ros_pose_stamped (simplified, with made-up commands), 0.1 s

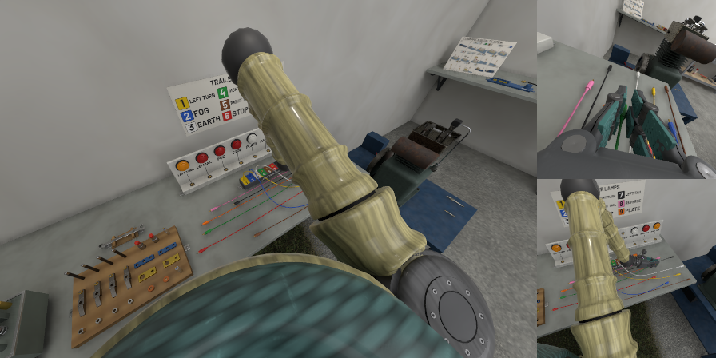R 644 -580 74, 7 -91 -41, -99 -12 9, 11. Base. Head -26 49. Camera 121 -34 746, 59 -29 -76, -44 -90 0
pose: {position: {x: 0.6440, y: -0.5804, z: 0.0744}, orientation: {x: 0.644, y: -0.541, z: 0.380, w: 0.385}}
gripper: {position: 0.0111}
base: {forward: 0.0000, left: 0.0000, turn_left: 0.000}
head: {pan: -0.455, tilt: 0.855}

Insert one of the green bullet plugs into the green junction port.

pose: {position: {x: 0.6652, y: -0.5342, z: 0.1032}, orientation: {x: 0.682, y: -0.546, z: 0.302, w: 0.381}}
gripper: {position: 0.0001}
head: {pan: -0.452, tilt: 0.855}
